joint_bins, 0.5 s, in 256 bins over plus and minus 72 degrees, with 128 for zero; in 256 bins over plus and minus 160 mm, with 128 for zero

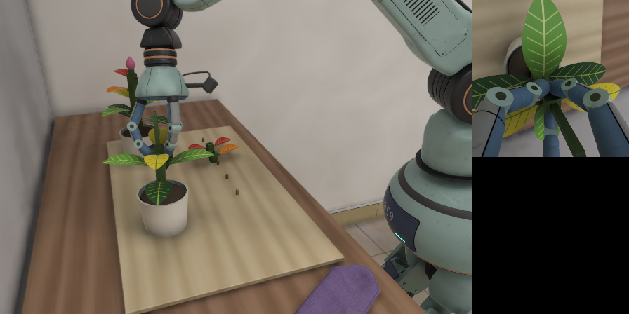R joints 7 32 78 22 66 -78, 564 14 186, 0 33 -95, 47 83 29, 18, tips 0 -10 147, 7 4 147, -28 18 147. Torso joints 278. Base. Camera 496 677 499, -9 -89 -45, -100 10 0

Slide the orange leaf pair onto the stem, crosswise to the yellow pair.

130 126 127 128 131 127 34 128 128 128 128 128 128 127 128 128 128 128 128 128
